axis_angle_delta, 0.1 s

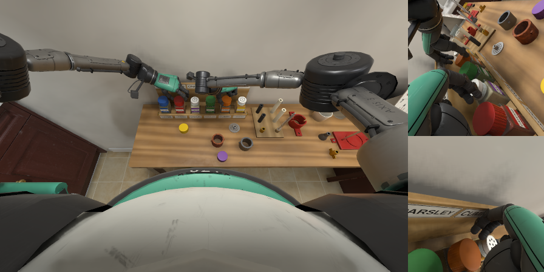R 523 -110 928, 1 -28 -96, 71 -67 21, 55, tips 14 12 124, 23 82 125, 6 81 125, -10 40 64, -22 40 57. L 521 120 928, 17 -24 -96, 18 96 -21, 54, tips 15 -12 125, 24 -81 126, 6 -81 126, -10 -41 63, -21 -39 57. Base. Head 0 63. Camera 69 0 1433, 44 0 -90, 0 -100 0

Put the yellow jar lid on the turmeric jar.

right position: -1.5 2.9 1.2; rotation: 0.00 0.01 1.00 7.7; gripper: 5.3; thumb: 0.1 0.1 0.0; index: 0.0 0.0 0.0; middle: 0.0 0.0 0.0; ring: 0.0 0.0 0.1; little: 0.0 0.0 0.1
left position: -1.1 1.2 1.4; rotation: 0.00 0.01 1.00 4.9; gripper: 5.3; thumb: 0.0 -0.1 0.0; index: 0.0 0.0 0.0; middle: -0.1 0.0 0.0; ring: 0.0 0.0 0.2; little: 0.1 0.0 0.1
base: 0.0 0.0 0.0
